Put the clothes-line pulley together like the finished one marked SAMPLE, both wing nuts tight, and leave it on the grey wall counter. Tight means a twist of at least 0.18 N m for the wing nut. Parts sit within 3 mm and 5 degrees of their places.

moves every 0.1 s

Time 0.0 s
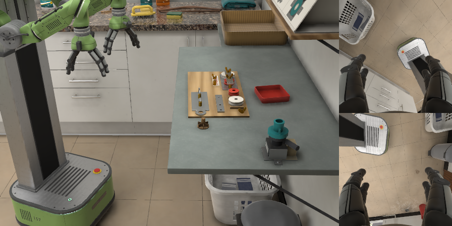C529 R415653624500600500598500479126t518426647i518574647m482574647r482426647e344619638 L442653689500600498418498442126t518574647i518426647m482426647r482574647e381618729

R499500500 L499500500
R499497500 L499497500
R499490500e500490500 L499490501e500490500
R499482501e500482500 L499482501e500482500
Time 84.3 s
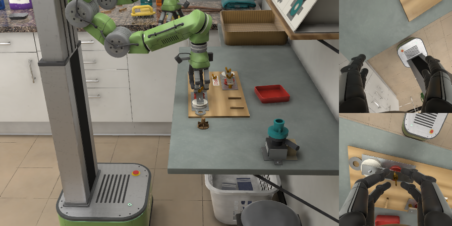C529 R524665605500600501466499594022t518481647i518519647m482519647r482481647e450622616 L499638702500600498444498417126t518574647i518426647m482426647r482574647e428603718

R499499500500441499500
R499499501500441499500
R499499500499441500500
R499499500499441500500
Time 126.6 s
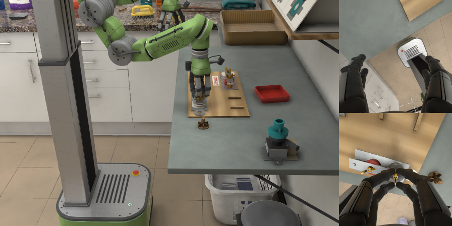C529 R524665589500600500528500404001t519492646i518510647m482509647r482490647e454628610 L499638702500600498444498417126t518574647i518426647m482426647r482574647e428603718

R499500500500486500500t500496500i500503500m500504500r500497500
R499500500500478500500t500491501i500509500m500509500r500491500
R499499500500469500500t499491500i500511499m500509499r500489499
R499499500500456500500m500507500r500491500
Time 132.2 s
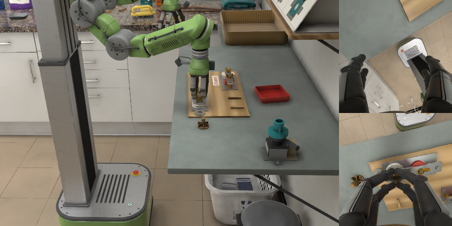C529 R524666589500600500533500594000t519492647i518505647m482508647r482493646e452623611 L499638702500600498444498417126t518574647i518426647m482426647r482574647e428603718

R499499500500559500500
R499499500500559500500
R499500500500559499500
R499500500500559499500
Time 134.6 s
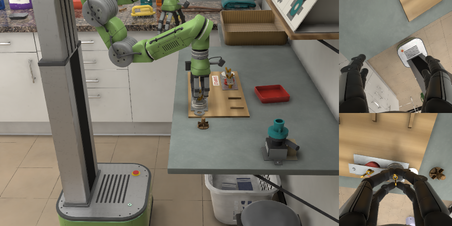C529 R524666589500600500515500401000t519492647i518505647m482508647r482493646e454629610 L499638702500600498444498417126t518574647i518426647m482426647r482574647e428603718

R499499500500497500500t500502499i500497499m500496498r500503499
R499499500500495500500t500499500i500501500m500501500r500499500
R499500500500493500500
R499500500500490499500t500498500i500501500m500502500r500499500
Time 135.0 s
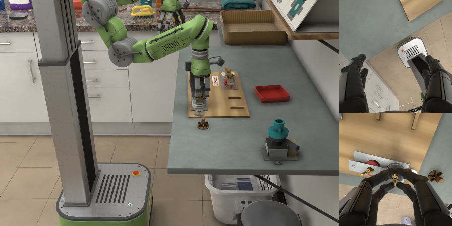C529 R524666588500600500524500403001t519491647i518507647m482509647r482491646e455629610 L499638702500600498444498417126t518574647i518426647m482426647r482574647e428603718

R499500501500486499500t500498500i500502500m500503500r500499500
R499499501500475500500t500496500i500504500m500505500r500497500
R499499500500462500500t500491500i500512499m500509500r500490500
R499500500500451500500i500512498r500488499e500501500
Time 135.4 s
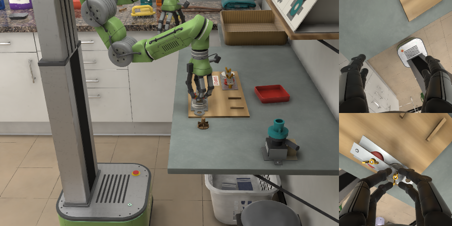C529 R524666589500600500564500423016t519483647i518515647m482515647r482484647e454629610 L499638702500600498444498417126t518574647i518426647m482426647r482574647e428603718

R499499500499445500500i500510498r500490499
R499499500499442500500i500503500r500498500
R499499500500441500500i500499501
R499499500500441500500r500503501
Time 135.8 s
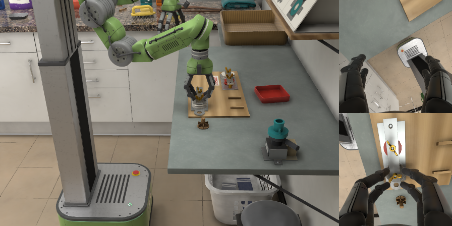C529 R524666588500600500600500501024t519481647i518521647m482519647r482479646e454629610 L499638702500600498444498417126t518574647i518426647m482426647r482574647e428603718

R499500501500441500500
R500499501500441500500i500499500r500501500
R499499500500441500500
R499499500500441500500
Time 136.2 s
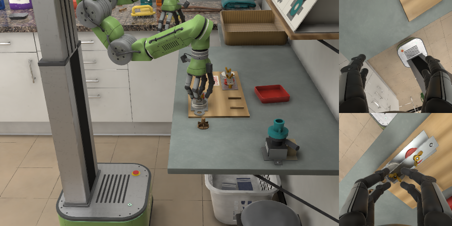C529 R524666588500600500562500579023t519481647i518520647m482519647r482481647e454627610 L499638702500600498444498417126t518574647i518426647m482426647r482574647e428603718

R499499500500441500500
R499499501500441500500
R499499501500441500500
R499500500500441500500
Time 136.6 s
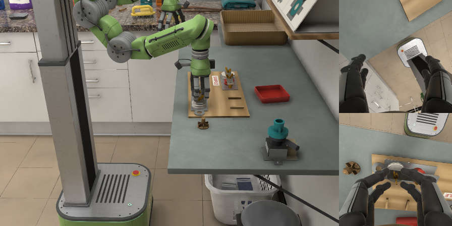C529 R524666589500600500477499597023t519481647i518519647m482519647r482481647e453625610 L499638702500600498444498417126t518574647i518426647m482426647r482574647e428603718

R499499500500441499500
R499499500500441499500
R499499501500441500500
R499499500499442500500
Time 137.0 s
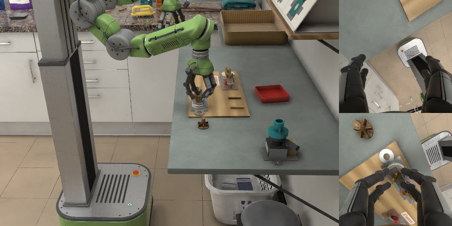C529 R524666589499600500409499543023t519480647i518519647m482519647r482481647e453623611 L499638702500600498444498417126t518574647i518426647m482426647r482574647e428603718

R499500500500441499500
R499499501500441499500
R499499500500442500500
R498499500500441500500
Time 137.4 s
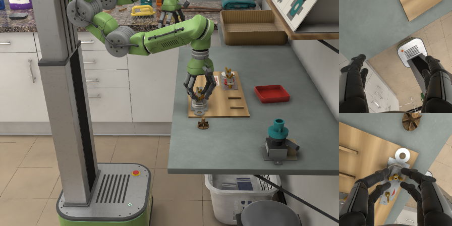C529 R524666589499600500410500456023t519480647i518519647m482519647r482481647e452620611 L499638702500600498444498417126t518574647i518426647m482426647r482574647e428603718

R499499500500441499500
R499500500500441499500
R499499500500441500500
R499499501500442500500
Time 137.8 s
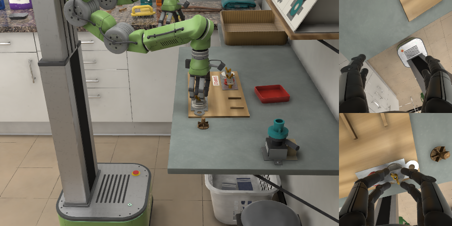C529 R524665588500600500479500402023t519480647i518519647m482519647r482481647e451617611 L499638702500600498444498417126t518574647i518426647m482426647r482574647e428603718

R499499501500446499500
R499500500500466500500
R499499500500488500500
hold
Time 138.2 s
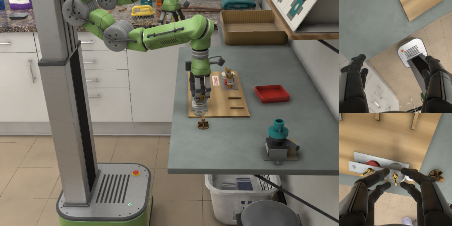C529 R524665589500600500520500402023t519480647i518519647m482519647r482481647e451615611 L499638702500600498444498417126t518574647i518426647m482426647r482574647e428603718

hold
R498500500500502500500t500504500i500497500m500496500r500503500
R498500500500504500500t500506500i500495500m500494500r500505500
R499500500500504500500t500506500i500495500m500494500r500505500
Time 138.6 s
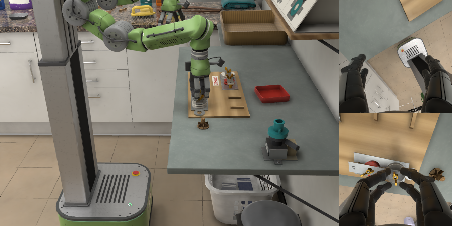C529 R523666589500600500517500401015t519485647i518516647m482515647r482484647e451615611 L499638702500600498444498417126t518574647i518426647m482426647r482574647e428603718

R499499500500504500500t500506499i500495500m500493499r500505500
R499499500500506500500t500506500i500495500m500494500r500505500
R499499500500511500500t500506500i500495500m500494500r500505500
R499499500500527500500t500500499i500495500m500499500r500505500
